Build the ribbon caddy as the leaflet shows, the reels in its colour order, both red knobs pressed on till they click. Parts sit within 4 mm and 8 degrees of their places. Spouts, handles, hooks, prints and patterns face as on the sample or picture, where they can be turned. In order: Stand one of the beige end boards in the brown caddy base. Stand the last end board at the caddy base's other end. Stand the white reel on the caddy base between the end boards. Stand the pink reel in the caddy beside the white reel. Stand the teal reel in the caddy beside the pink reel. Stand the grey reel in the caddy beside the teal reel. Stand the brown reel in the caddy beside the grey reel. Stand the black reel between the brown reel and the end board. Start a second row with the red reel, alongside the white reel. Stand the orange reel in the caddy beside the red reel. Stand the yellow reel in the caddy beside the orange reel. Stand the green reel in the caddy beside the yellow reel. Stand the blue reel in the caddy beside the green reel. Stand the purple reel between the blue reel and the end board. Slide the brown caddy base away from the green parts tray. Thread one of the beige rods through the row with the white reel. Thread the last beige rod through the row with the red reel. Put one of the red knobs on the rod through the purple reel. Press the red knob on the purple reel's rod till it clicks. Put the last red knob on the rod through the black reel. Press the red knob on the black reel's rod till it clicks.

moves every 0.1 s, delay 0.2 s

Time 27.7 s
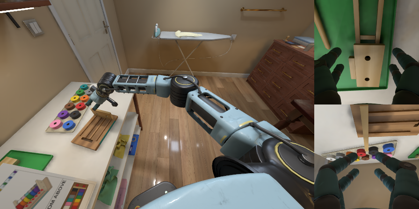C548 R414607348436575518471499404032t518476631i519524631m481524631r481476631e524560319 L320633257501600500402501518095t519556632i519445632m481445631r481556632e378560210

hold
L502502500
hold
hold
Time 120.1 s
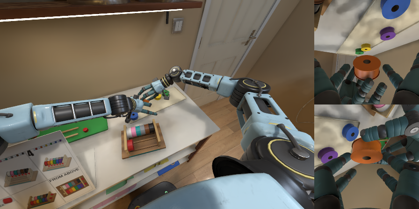C548 R480605359419556481466429438054t518465631i519535631m481529631r481471631e581563318 L478611349525571566409493541112t519592616i519405612m481458631r481542631e410547265

hold
Lm500507500r500493500
Lm500507500r500494500
Lm500506500r500494500
Lm500506500r500493500
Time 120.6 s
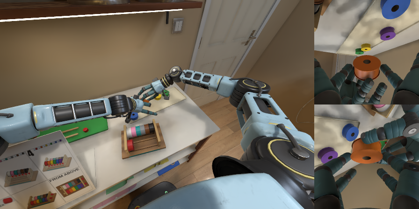C548 R480605359419556481466429438054t518465631i519535631m481529631r481471631e581563318 L478611349525571566409493541112t519592616i519405612m481464631r481536631e410547265

Lm500507499
hold
Lr500494499
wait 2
Rt500501500i500498500
Rt500499500i500499500
Rt500498500i500502500m500502500r500498500
Rt500496500i500504500m500505500r500495500
Rt500492500i500509500m500512500r500488500
Rt500494500i500506500
Rt500498500i500503500
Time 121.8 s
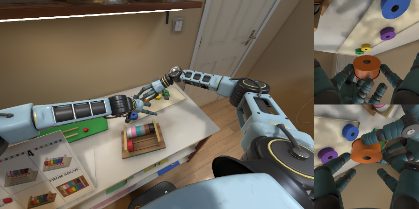C548 R480605359419556481466429438058t518463631i519537631m481530631r481469631e581563319 L478611349525571566409493541112t519592616i519405612m481466631r481535631e410547265

hold
R501496502 L498501494500501501500
R505489508501500500500 L496504486499502504500
R510489519505498498500 L494501473498505510500
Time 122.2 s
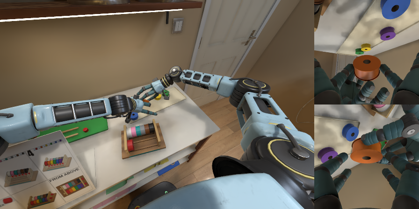C548 R480605359419556481466429438068t518458631i519542631m481540631r481459631e581563319 L478611349525571566409493541112t519592616i519405612m481466631r481535631e410547265

R516497532511496495500 L495493460496510518500e496473493
R520511542519494491500 L495487447494516526500e501459492
R522525549527492488500 L494487438492521532500e505452490
R522534552532491486500 L491491432491524535500e508454489
